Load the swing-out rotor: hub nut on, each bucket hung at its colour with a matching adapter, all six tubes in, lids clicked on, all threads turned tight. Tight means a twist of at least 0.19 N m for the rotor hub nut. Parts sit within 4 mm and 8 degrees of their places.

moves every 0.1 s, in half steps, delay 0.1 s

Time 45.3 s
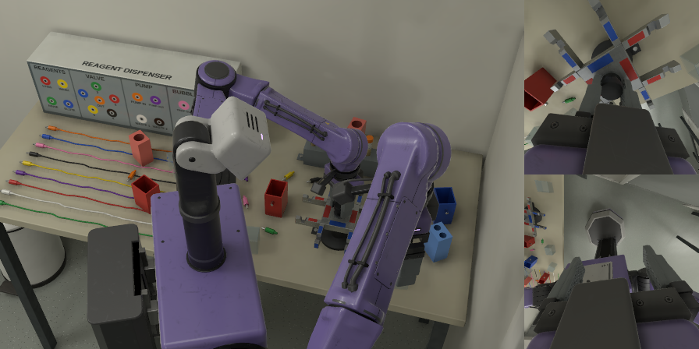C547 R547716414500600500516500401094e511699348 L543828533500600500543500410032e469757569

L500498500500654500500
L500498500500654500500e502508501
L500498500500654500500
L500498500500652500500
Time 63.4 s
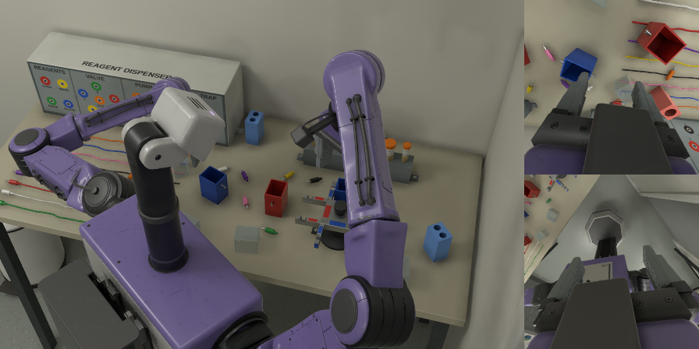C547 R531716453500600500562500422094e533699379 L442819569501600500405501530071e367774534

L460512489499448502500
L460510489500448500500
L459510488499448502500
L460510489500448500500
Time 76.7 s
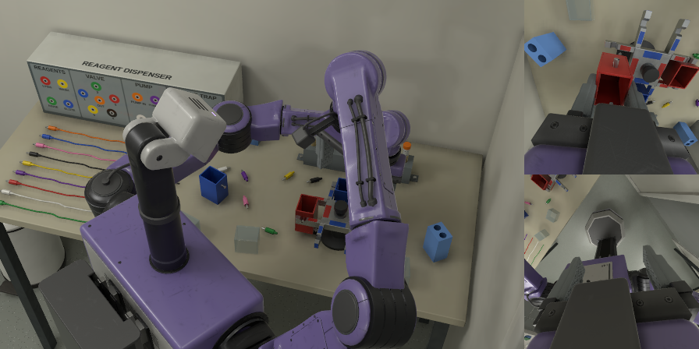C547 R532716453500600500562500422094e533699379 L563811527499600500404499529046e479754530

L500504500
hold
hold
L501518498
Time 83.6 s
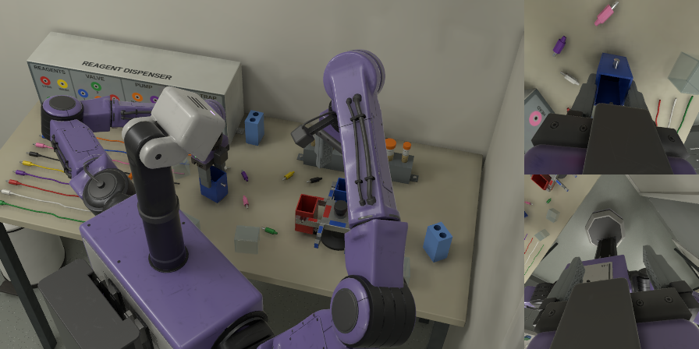C547 R531716454500600500562500422094e533699379 L462835569500600500439500420046e383763548

L538384471500494500500
L569404447500490500500
L598434426500486500500
L615454414500484500500e598452543
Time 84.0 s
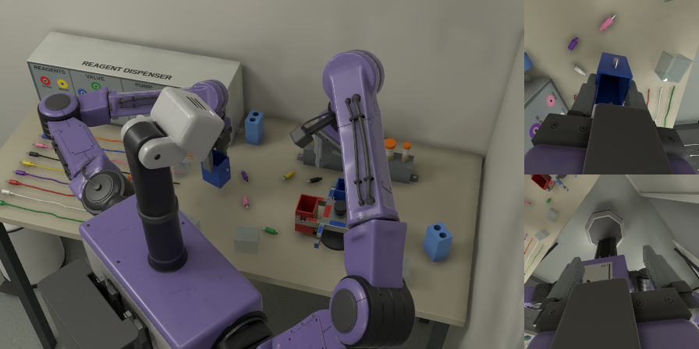C547 R531716453500600500562500422094e533699379 L466818566500600500442500419046e384760549

L622466407500484500500e612454541
L625472404498484499500e626450534
L626472400498482499500e634450526
L626474400498482499500e639444514
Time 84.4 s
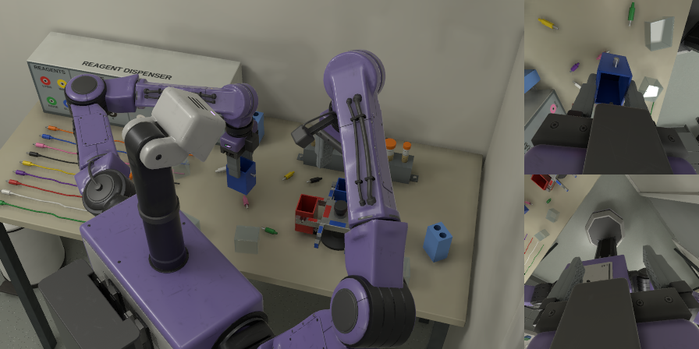C547 R531716454500600500562500422094e533699379 L484812553499600500448500414046e401753556

L627474401498482499500e642448503
L627474401500482497500e644450490
L626474403500482497500e643456479
L626474403500482497500e644462467
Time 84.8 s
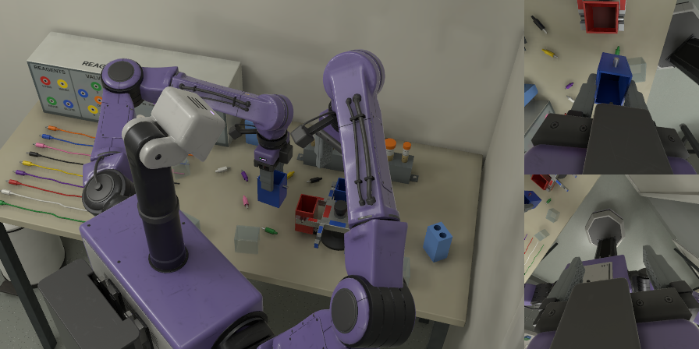C547 R531716454500600500562500422094e533699379 L506807536499600500458500409046e428743556

L626474403501482498500e643464456
L626478403498484499500e638470445
L619496408498484499500e629482441
L606518418500486497500e615500443
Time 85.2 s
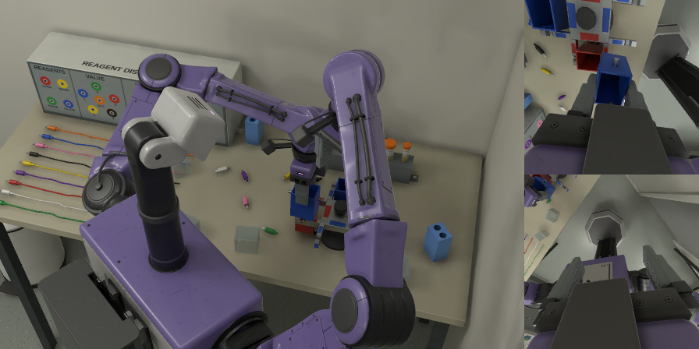C547 R531716454500600500562500422094e533699379 L525804521499600500467500406046e450738549

L575546442e583518461
L544562466500494497500e552530479
L518554486
hold
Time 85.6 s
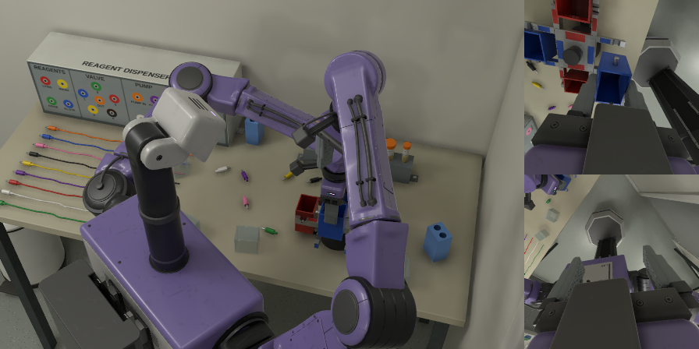C547 R532716453500600500562500422094e533699379 L536810512500600500471500404046e460741544

hold
hold
hold
hold
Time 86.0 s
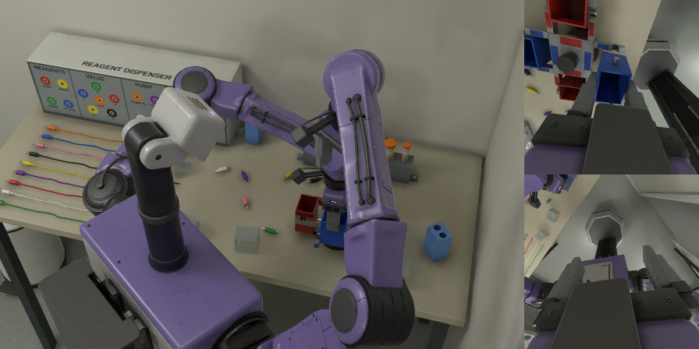C547 R531716454500600500562500422094e533699379 L537813512500600500472500404046e461742544

L499520502
L497542500
L497564500
L498574499e512540504
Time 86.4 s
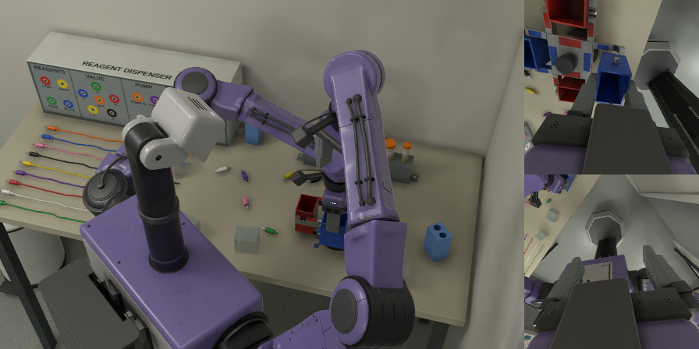C547 R531716453500600500562500422094e533699379 L537815512500600500472500404046e461743544

L500570500
L500562500
L500550500
L498538499
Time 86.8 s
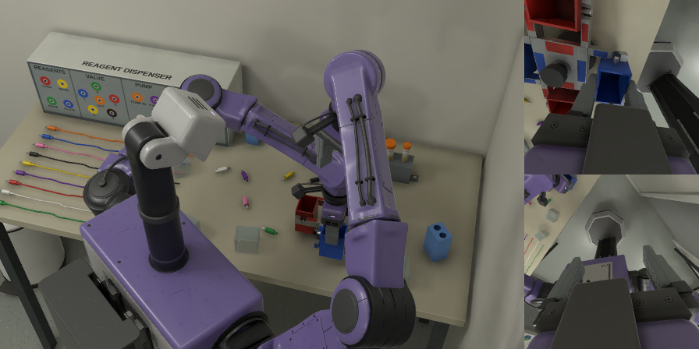C547 R531716453500600500562500422094e533699379 L537826512500600500472500404046e462748545

L498526499
L500514500500502500512
hold
hold
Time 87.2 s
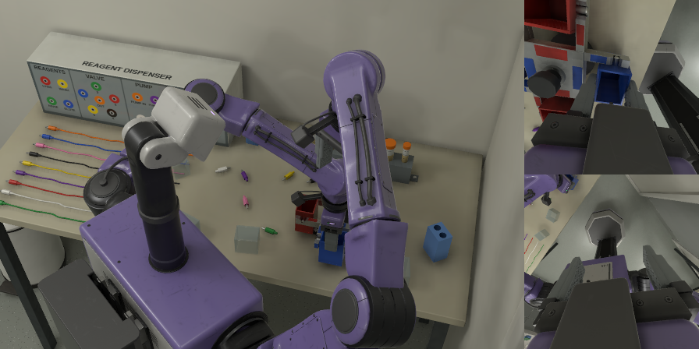C547 R531716453500600500562500422094e533699379 L537831512500600500472500404057e463750544

hold
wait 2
L500470500
L496442505500496500500e486476505
L486422532500486500500
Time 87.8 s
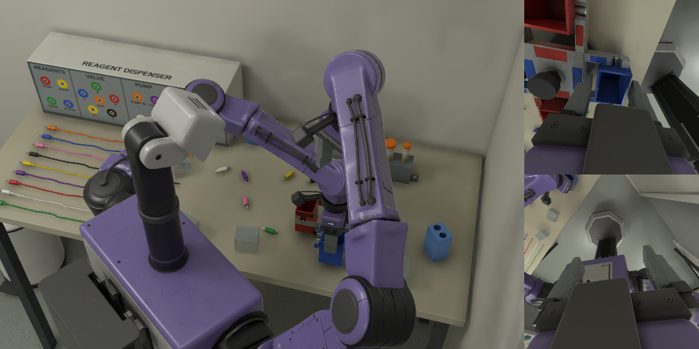C547 R531716453500600500562500422094e533699379 L537831512500600500471500404058e463750544

L472422562500476500495
L458444594500464500500
L449466618500456500500e421480537
L444482628500450500500e419490536
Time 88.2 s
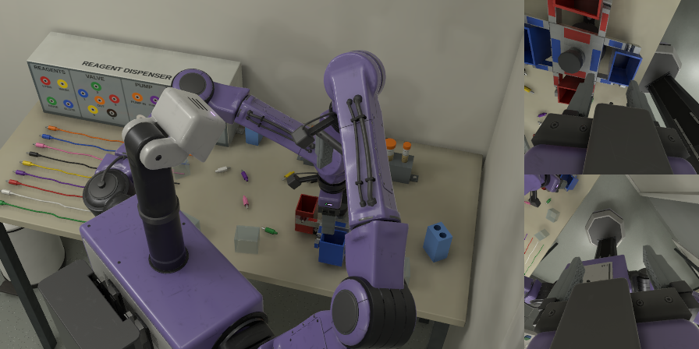C547 R531716453500600500562500422094e533699379 L534820519500600500481500402053e457744547

L442490634500448500500e417500535
L442492634502446501500e422502528
L442492634502448501500e428506525
L442494634500448503500
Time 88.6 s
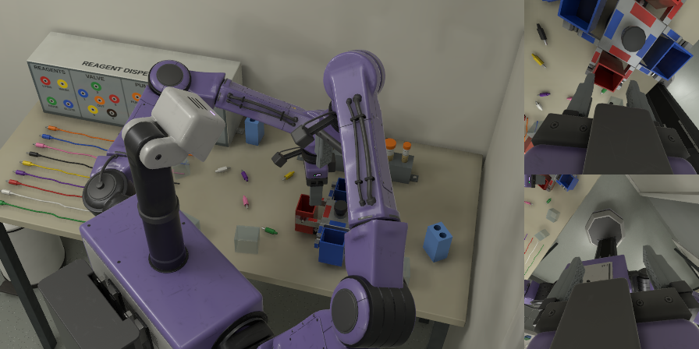C547 R531716454500600500562500422094e533699379 L525817540501600500508500400053e444744553

L440494633499448502500
L439494635500446500500
L440494636500446500500e447506510
L440494636500446500500e458510508
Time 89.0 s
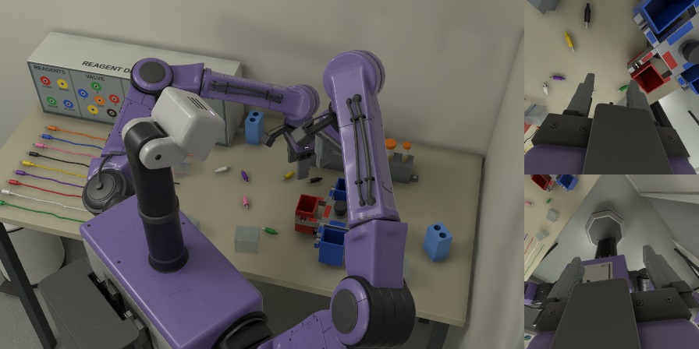C547 R531716453500600500562500422094e533699379 L516817560500600499535500406053e434744556

L442494634502448501500e467514507
L442494634502448501500
L442494634502448501500
L442494634500448500500
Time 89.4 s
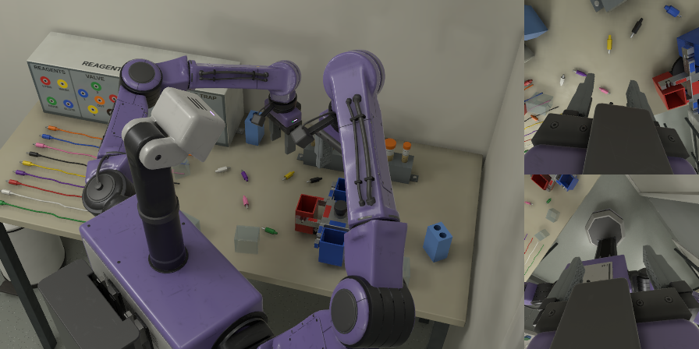C547 R531716453500600500562500422094e533699379 L507816581500600500560500420053e428746557

L439494635500448500500
L439494635502448501500
L442494634503448500500e529526502
L445506630503450500500e548532500
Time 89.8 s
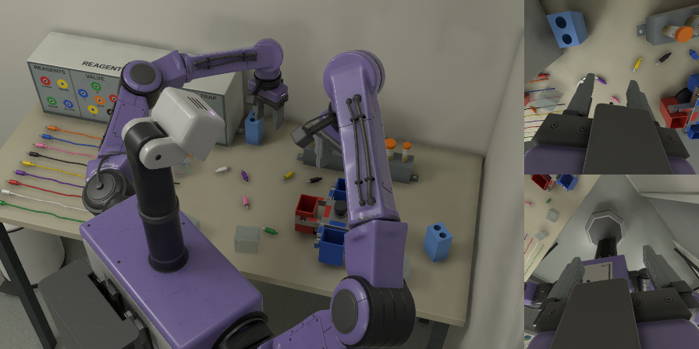C547 R531716453500600500562500422094e533699379 L498815602500600499580499440053e429747557

L449522618503454500500e562546498
L463544587502466501500e561552494
Re500500500 L477558553502478501500
L490550523
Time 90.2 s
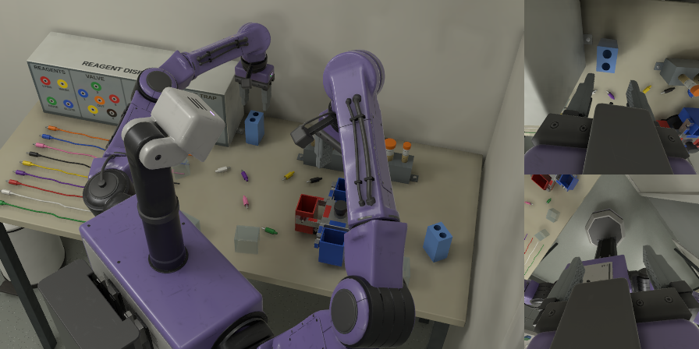C547 R531716453500600500562500422094e533699379 L490817621500600499592500462053e437753557

L497534508
hold
hold
hold
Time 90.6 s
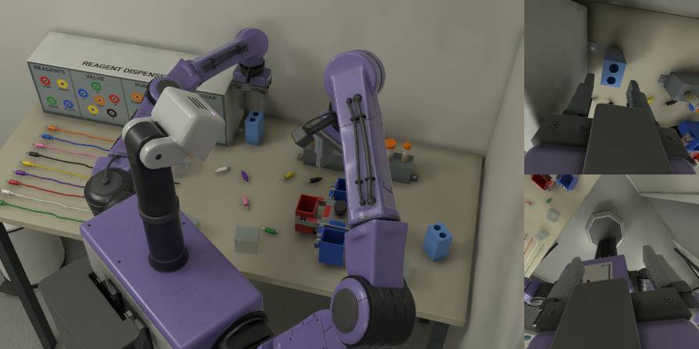C547 R531716454500600500562500422094e533699379 L489823624500600500594500466053e440758556

hold
L503522500
L503542500
L503558500
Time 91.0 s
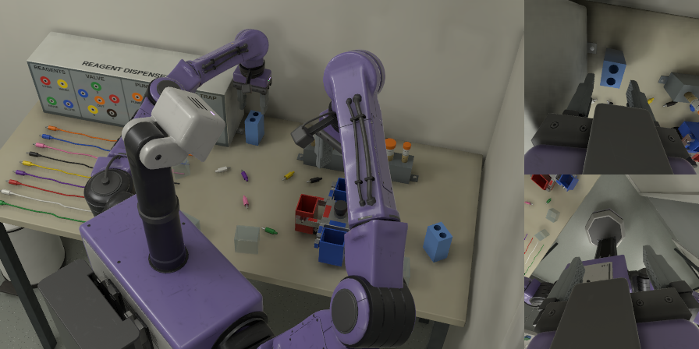C547 R531716453500600500562500422094e533699379 L489825624500600500594500466053e440758556

L500558500
L500542500
L500524500
L500510500501502498500
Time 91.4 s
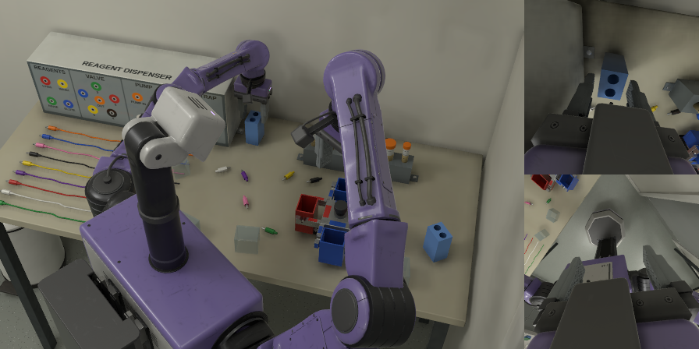C547 R531716454500600500562500422094e533699379 L489833624500600500594500466053e442763556

hold
hold
L500500500500500500475
hold
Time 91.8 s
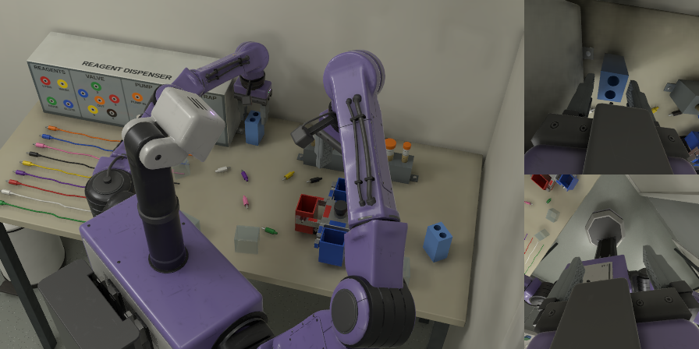C547 R531716453500600500562500422094e533699379 L489834624500600500594500465052e442763556

hold
hold
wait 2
L501472498
L501442498
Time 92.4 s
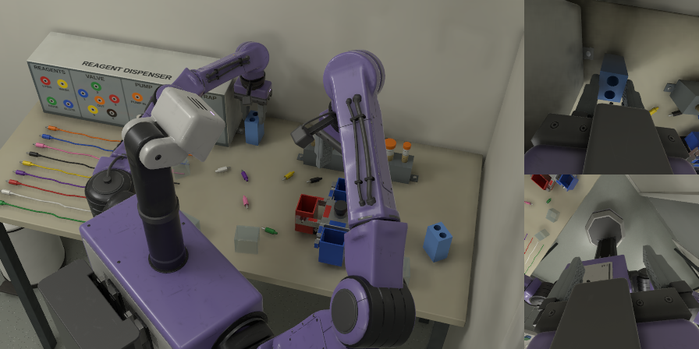C547 R531716453500600500562500422094e533699379 L489834624500600500594500466038e442763556

L502406497
L504384488500504500500
L516390459500516500500
L529410426500528500500
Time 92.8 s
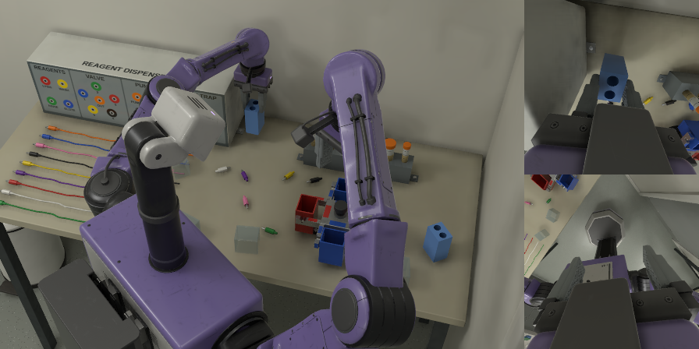C547 R531716454500600500562500422094e533699379 L490820623500600500594500465038e440757556

L541438398500540500500
L549458378500546500500
L553470369497550500500e458468498
L556476366497550500500e470476497
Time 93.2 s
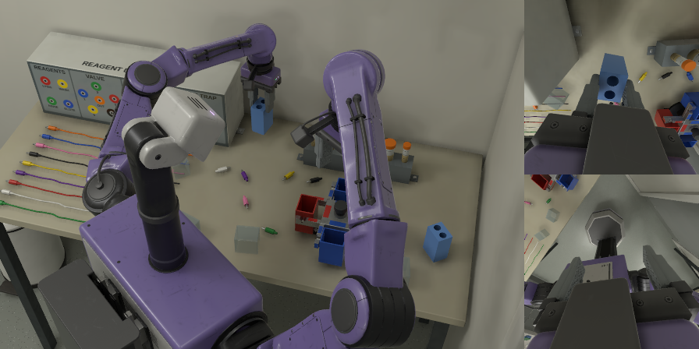C547 R531716454500600500562500422094e533699379 L497810606500600501583500444038e429746557

L557478364497552500500e482482497
L558478366500552500500e494480495
L557480364500552500500e506482495
L557480364500552500500e518480493
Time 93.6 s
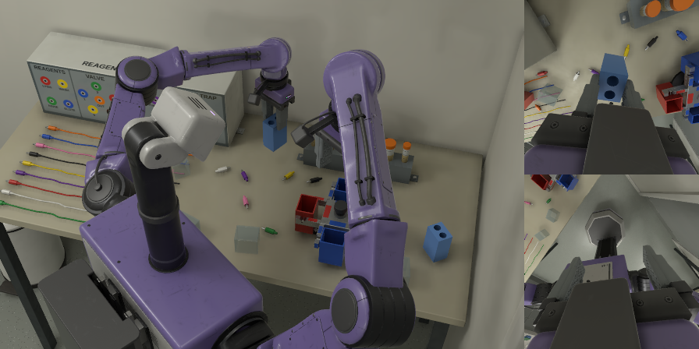C547 R531716454500600500562500422094e533699379 L506807586500600501565500424038e427743556

L557480364499552502500e525482491
L557478364499552502500e533480490
L557478364497552500500e540480488
L557478364498552499500e545482487
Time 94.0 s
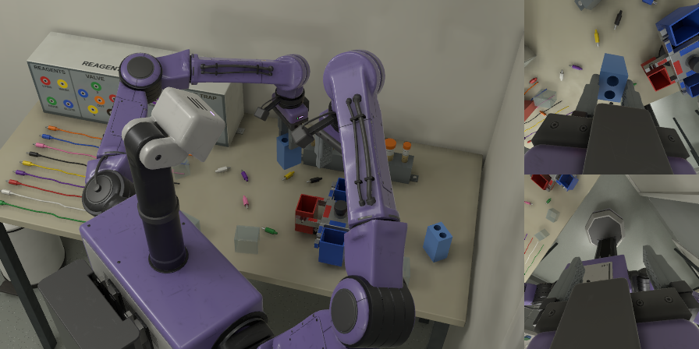C547 R531716453500600500562500422094e533699379 L513804568500600501545501410038e430740555

L556480366498552499500e551482484
L557480367500552500500e559482480
L557480367500552500500e564482476
L557478367500550500500e568482471
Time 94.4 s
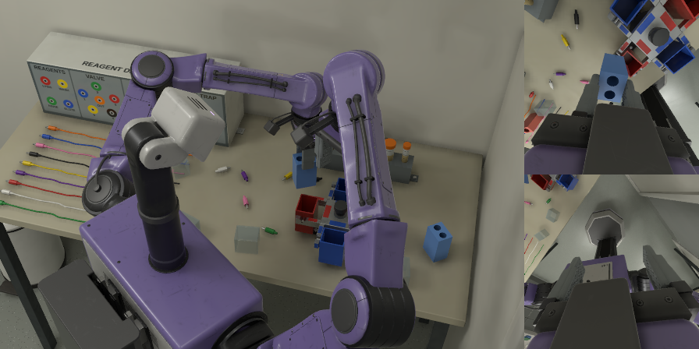C547 R531716453500600500562500422094e533699379 L522801547500600500518500402038e437737553

L556478366498550499500e570486468
L554480368498550499500e574488464
L555490370500550500500e576494460
L550506380500546500500e575502462
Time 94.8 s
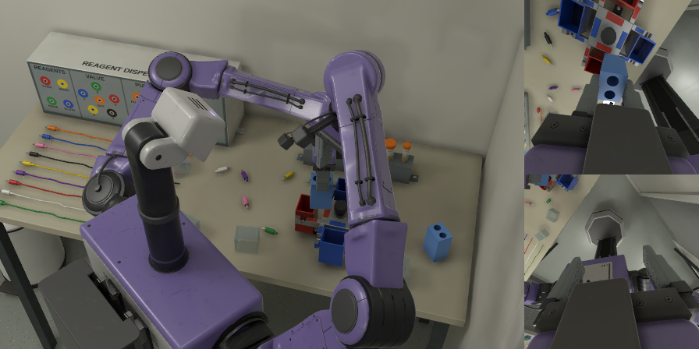C547 R531716453500600500562500422094e533699379 L532797524500600500488500401038e451735547

L537530410500536500500e558516474
L522548442
L511544473
hold
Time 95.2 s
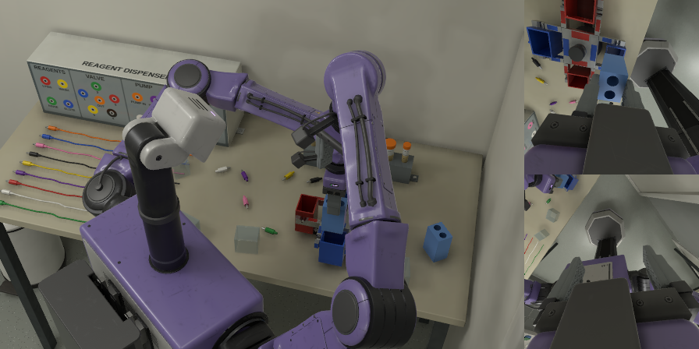C547 R532716453500600500562500422094e533699379 L537803512500600500473500404038e459737543

hold
L498504499
hold
hold
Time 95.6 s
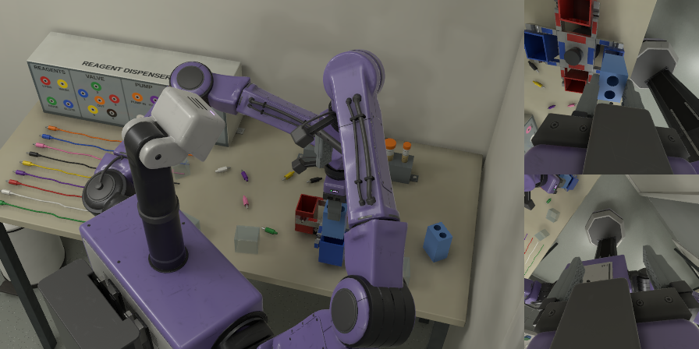C547 R531716453500600500562500422094e533699379 L537804512500600500472500404038e460738543

L500512500
L500522503500502500500
L502528501
L500526500
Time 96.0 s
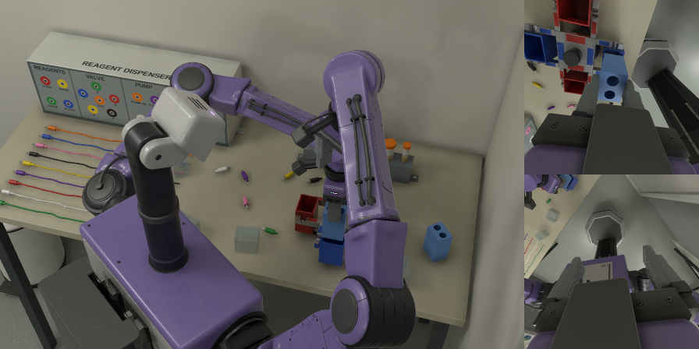C547 R531716453500600500562500422094e533699379 L537807512500600500472500404038e460739543

L500524500
L500520500
L500514500
L500508500
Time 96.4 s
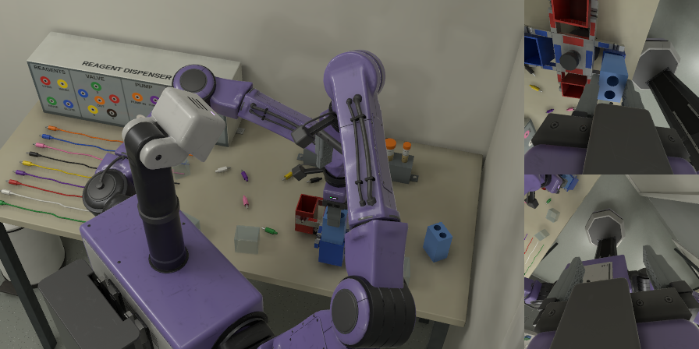C547 R531716453500600500562500422094e533699379 L537810512500600500471500404038e460740544

hold
hold
hold
L498524499e501518506
L498550499
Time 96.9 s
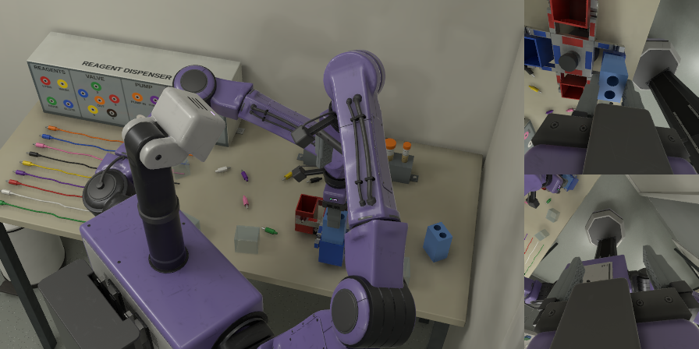C547 R531716453500600500562500422094e533699379 L537811512500600500471500404038e460740544

L498574499
L500582500
L500574500
L500558500e508534503
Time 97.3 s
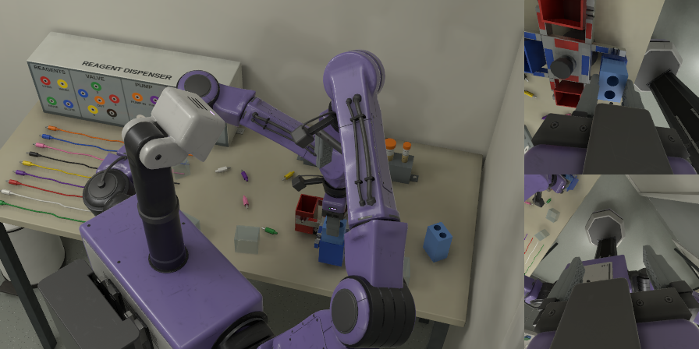C547 R531716453500600500562500422094e533699379 L537820512500600500472500404038e462745544

L498536499
L497518500500500500512
hold
L500502500
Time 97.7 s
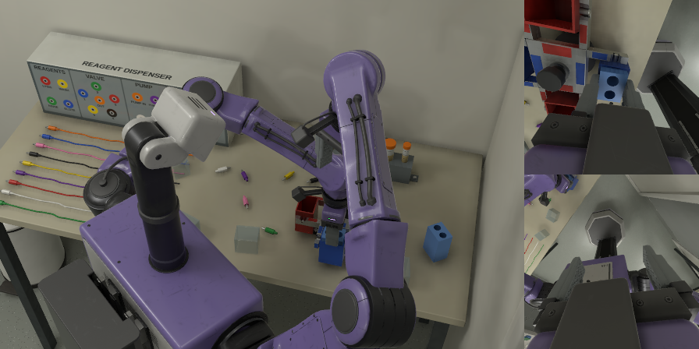C547 R531716453500600500562500422094e533699379 L537828512500600500471500404050e463749545

hold
hold
hold
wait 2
L497472500
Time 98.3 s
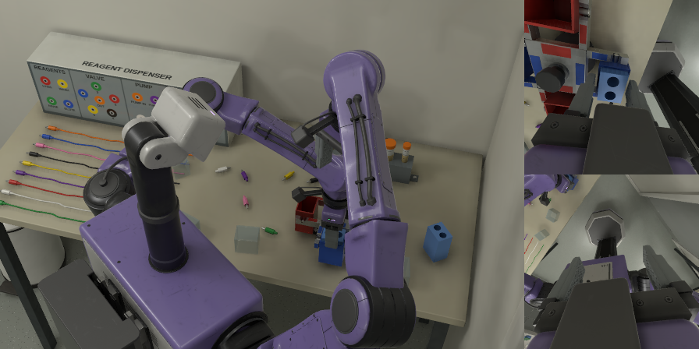C547 R531716453500600500562500422094e533699379 L537828512500600500471500404050e463750545

L491446505500498500500
L465432526500492500500
L433442547500486500525e425464535
L406464569500480500500e396478549
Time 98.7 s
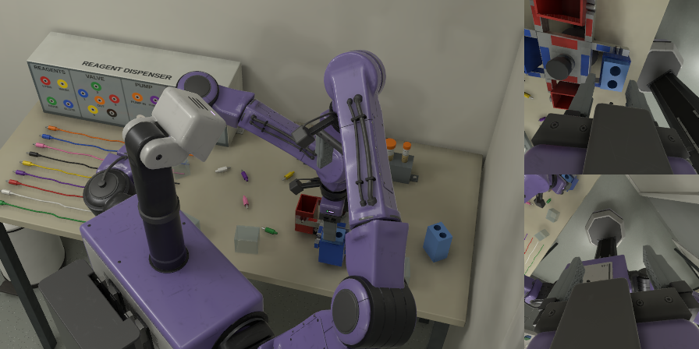C547 R532716453500600500562500422094e533699379 L534821514500600500473500404051e461746545

L386484581499476502500e378492553
L379498588499474502500e366500548
L376504589499474502500e363506540
L376506589500474500500e357514531
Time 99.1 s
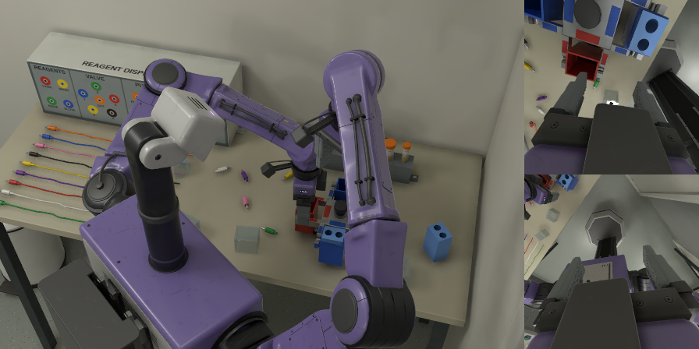C547 R531716454500600500562500422094e533699379 L515818528500600500487500401075e438743555

L376506589500474500500e354520521
L374508587499474502500e355528511
L374508587500474503500e358536501
L373510589500474503500
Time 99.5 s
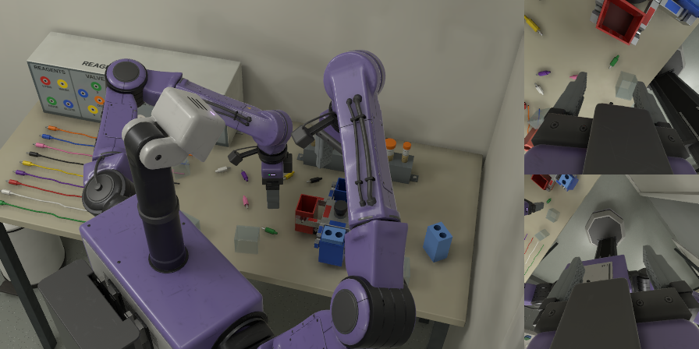C547 R531716453500600500562500422094e533699379 L499818540501600500499500400075e421746557

L375510590500472503500
L376510589500472503500
L374508587499472502500
L373508589502474501500
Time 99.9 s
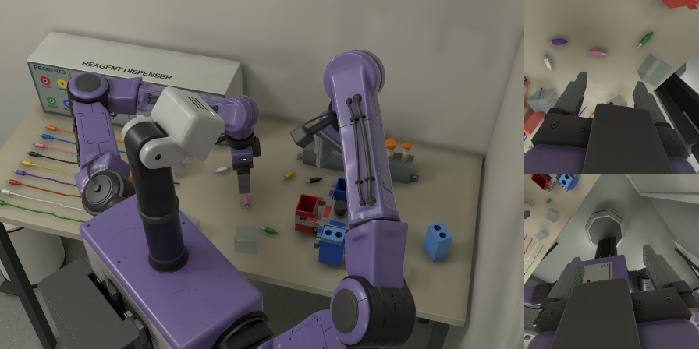C547 R531716453500600500562500422094e533699379 L480820554500600500514500401075e399752555

L373508589502474501500
L375510590502474501500
L373510589500474503500
L375510590500474503500
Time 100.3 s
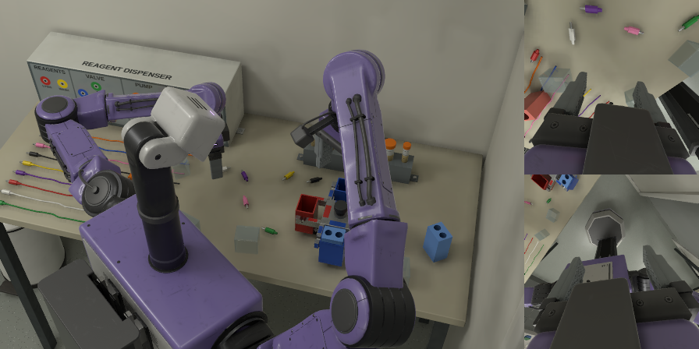C547 R531716453500600500562500422094e533699379 L461820567501600500527500404075e381762547

L372510590500474503500
L372510590500472503500
L372508590500472503500
L372508590500472503500
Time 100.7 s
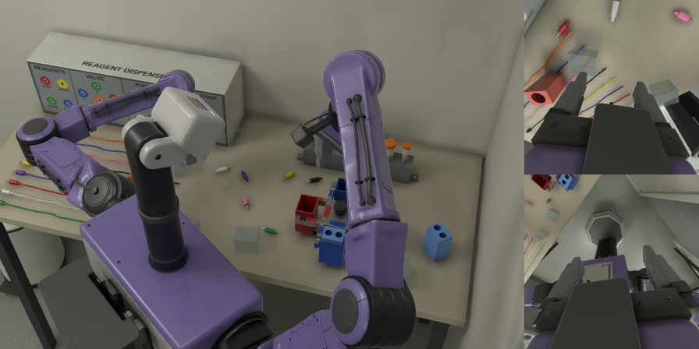C547 R531716453500600500562500422094e533699379 L440822583501600500542500409075e370772537

L372508590500474500500
L372508590500474500500
L376508589502474501500
L390506577500476503500
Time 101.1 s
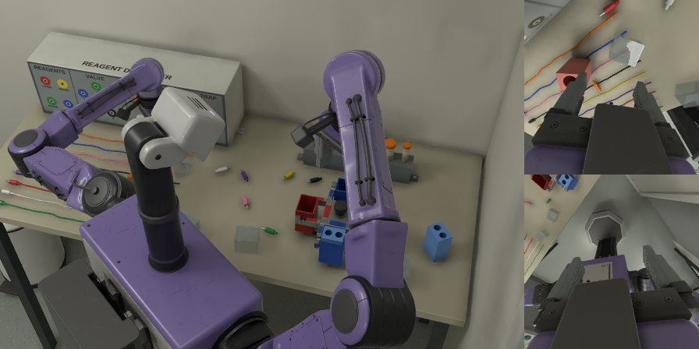C547 R531716453500600500562500422094e533699379 L423823595501600499552499415075e367774533

L410504564500480503500
L440502542
hold
hold
